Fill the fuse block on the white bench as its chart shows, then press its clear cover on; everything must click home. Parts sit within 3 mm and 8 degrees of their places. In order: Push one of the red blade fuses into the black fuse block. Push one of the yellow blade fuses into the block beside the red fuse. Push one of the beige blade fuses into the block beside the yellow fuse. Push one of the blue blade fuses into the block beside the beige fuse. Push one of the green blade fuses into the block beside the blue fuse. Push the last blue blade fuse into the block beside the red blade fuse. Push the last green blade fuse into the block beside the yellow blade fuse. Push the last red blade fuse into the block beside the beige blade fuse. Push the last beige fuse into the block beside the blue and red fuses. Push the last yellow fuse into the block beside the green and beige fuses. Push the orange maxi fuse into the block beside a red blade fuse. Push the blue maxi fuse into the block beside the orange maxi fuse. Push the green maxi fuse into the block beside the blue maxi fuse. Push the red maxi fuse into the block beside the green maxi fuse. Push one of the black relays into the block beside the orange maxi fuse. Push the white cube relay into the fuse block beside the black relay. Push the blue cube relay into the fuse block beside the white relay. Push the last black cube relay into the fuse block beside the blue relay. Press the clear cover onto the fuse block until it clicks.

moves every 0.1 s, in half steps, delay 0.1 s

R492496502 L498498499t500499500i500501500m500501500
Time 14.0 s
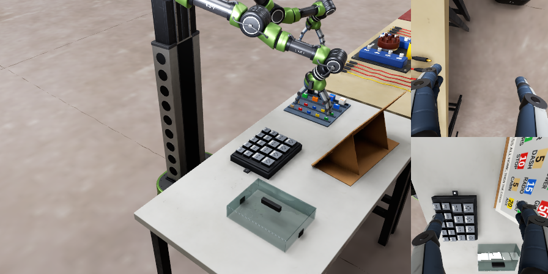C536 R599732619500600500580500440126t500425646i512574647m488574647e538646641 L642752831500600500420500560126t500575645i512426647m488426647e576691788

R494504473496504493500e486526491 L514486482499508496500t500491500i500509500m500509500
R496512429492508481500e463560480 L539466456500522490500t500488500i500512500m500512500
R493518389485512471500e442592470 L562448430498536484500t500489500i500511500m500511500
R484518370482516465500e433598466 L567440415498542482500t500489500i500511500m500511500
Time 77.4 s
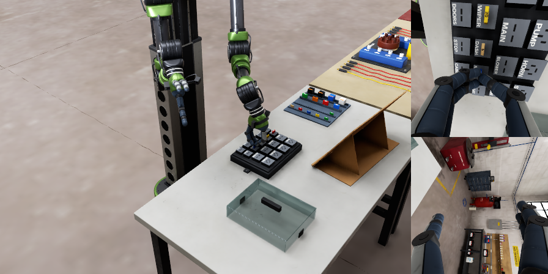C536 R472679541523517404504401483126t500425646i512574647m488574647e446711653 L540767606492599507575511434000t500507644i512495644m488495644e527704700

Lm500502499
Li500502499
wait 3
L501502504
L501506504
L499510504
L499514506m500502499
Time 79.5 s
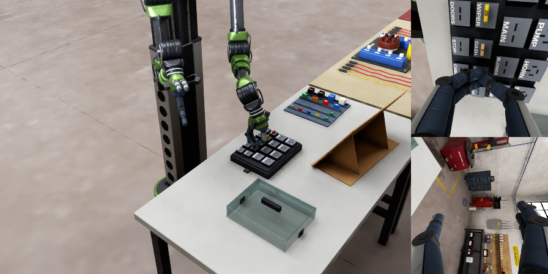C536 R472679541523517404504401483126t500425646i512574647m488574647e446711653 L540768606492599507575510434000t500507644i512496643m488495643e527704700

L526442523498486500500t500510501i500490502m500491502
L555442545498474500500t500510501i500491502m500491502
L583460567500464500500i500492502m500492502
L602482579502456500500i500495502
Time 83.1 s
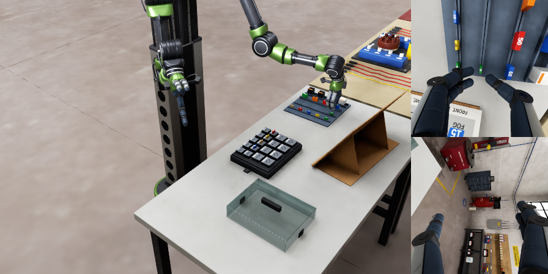C536 R472679541523517404504401483126t500425646i512574647m488574647e446711653 L642771682494599492566510575020t500519645i512482646m488483646e559703717

L498540500502496501500t500495499i500504499m500504499
L498548500t500499500i500501500m500501500
L498542500t500495498i500505499m500505499
L496528501t500499500i500501500m500501500
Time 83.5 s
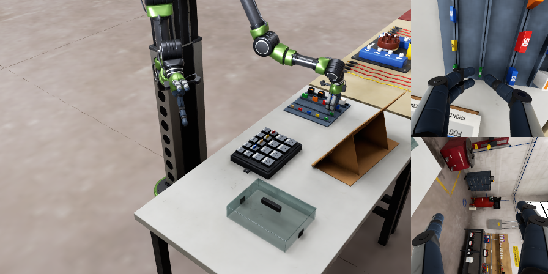C536 R472679541523517404504401483126t500425646i512574647m488574647e446711653 L642777682493599493564510576015t500517645i512484646m488485646e561702715

L496516501t500496499i500503499m500503499
L498506500t500502502i500498501m500498501
hold
Lt500503501
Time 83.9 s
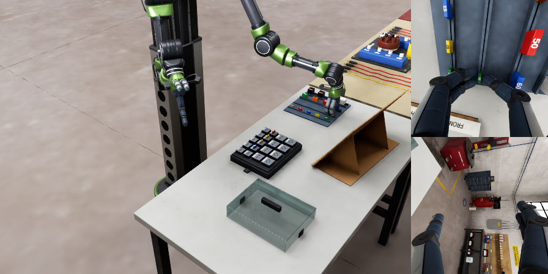C536 R472679541523517404504401483126t500425646i512574647m488574647e446711653 L641780682493599493564510576012t500515645i512485646m488486646e561702715

hold
hold
Lt500495500i500505500m500505500
hold
Lt500495500i500506500m500505500
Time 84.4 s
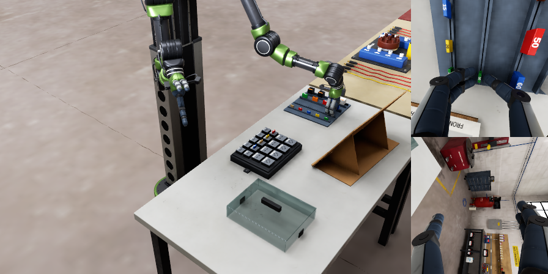C536 R472679541523517404504401483126t500425646i512574647m488574647e446711653 L641780682493599493564510576009t500514646i512487647m488488647e561701715

Lt500495500i500506500m500506500
Lt500495500i500506500m500505500
Lt500497500i500506500m500506500
Lt500496498i500504498m500504498
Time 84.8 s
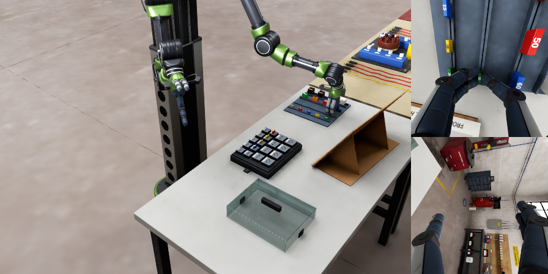C536 R472679541523517404504401483126t500425646i512574647m488574647e446711653 L641780682493599493564510576001t500510646i512492648m488492648e561701715

Lt500491495i500507496m500507496
Lt500486493i500509495m500509495
Lt500487494
L499480502500504500500i500510496m500510496
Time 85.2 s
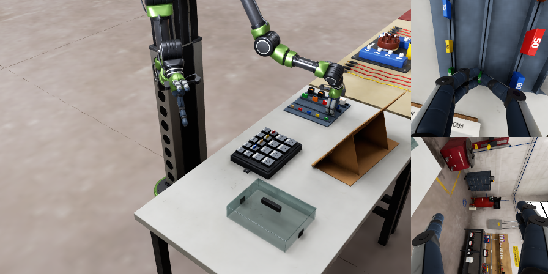C536 R472679541523517404504401483126t500425646i512574647m488574647e446711653 L641780682493599493564510576000t500509645i512492647m488492647e561701715

L499446502500508500500
L490412494500518500500
L474394484500528500500
L449402465500536500500
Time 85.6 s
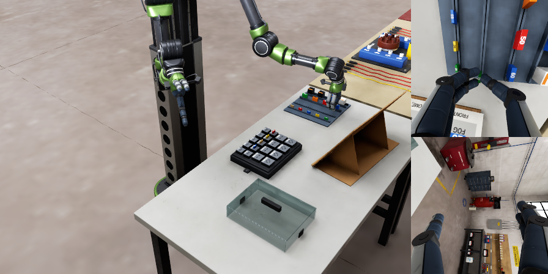C536 R472679541522517404504401483126t500425646i512574647m488574647e446711653 L640768681493600493571510570000t500509645i512492647m488492647e558703717

L424426446500540500500
L406456429500540502500
L396478421500540502500
L393492420499540502500
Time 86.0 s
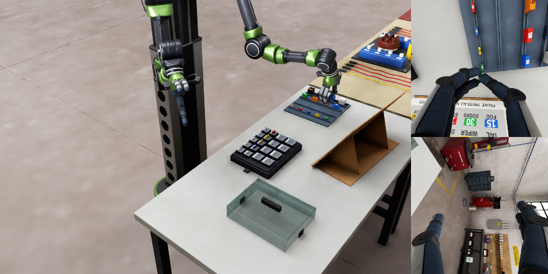C536 R472679541522517404504401483126t500425646i512574647m488574647e446711653 L626758670491600496585510552000t500509645i512492647m488492647e548707718

L393496420498540500500
L394498422498542500500
L394500422498540500500
L394500422499540502500i500510495
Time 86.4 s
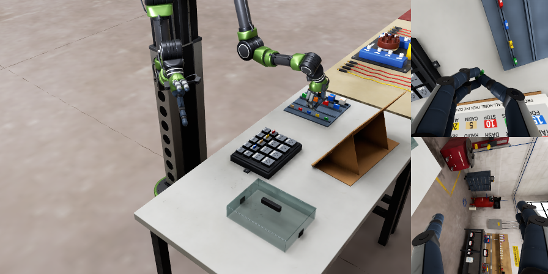C536 R472679541522517404504401483126t500425646i512574647m488574647e446711653 L608758656491600497595510529000t500506644i512493647m488498645e540708718

L393500420499540502500
L393498420500540502500
L393498420500540500500
L393498420498540500500
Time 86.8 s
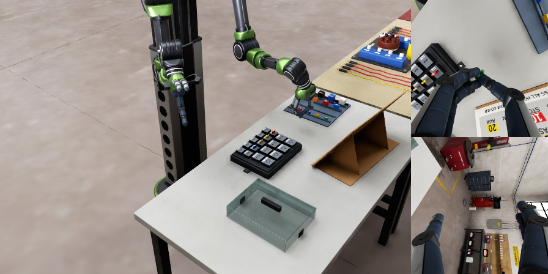C536 R472679541522517404504401483126t500425646i512574647m488574647e446711653 L592758644490599500599510509000t500506644i512493646m488498645e537709717

L393500420499540502500
L394500422499540502500
L394498422499540502500
L396498421498540500500
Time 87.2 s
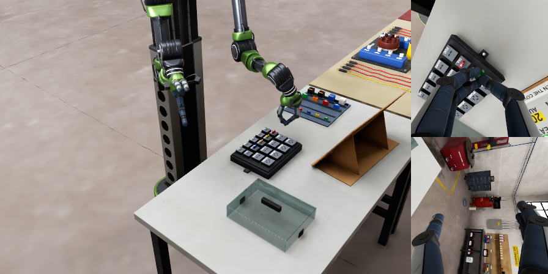C536 R472679541522517404504401483126t500425646i512574647m488574647e446711653 L571758628490599503598510482000t500506644i512493646m488498645e533708712

L395498419498540500500
L394500422498540500500
L394498422499540502500
L394500422500540502500t500492497i500511495
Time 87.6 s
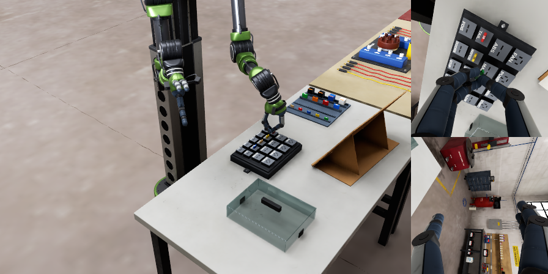C536 R472679541522517404504401483126t500425646i512574647m488574647e446711653 L553758614491599505591510459000t500506644i512493646m488498645e530706704

L396504421499540502500
L401516426498538500500
L414532438498536500500
L439538457498528500500
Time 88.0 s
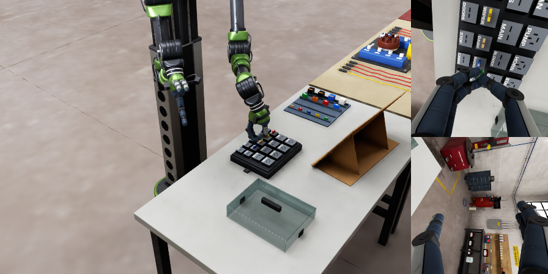C536 R472679541522517404504401483126t500425646i512574647m488574647e446711653 L536761600492599507579511439000t500506644i512493646m488498645e525701694

L466538479
L488528494
L498518500
hold
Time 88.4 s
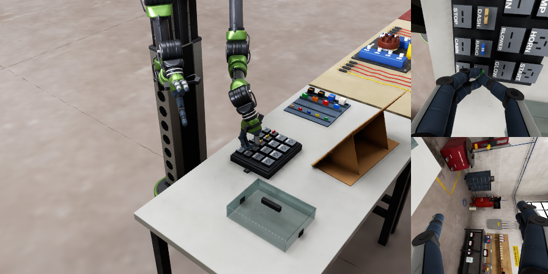C536 R472679541523517404504401483126t500425646i512574647m488574647e446711653 L532767597492599507574511434000t500506644i512493646m488498645e524700691

hold
hold
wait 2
L503498503
L503498505
